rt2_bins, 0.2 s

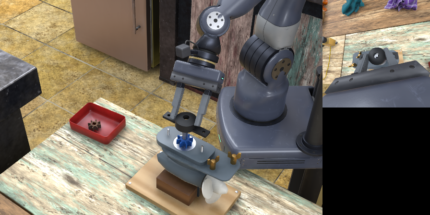R 285 234 1060, 28 62 -73, 90 -43 -2, 48. Camera 351 1047 1790, -1 -76 -65, -100 1 0

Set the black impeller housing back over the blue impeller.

0 129 128 126 128 129 128 165
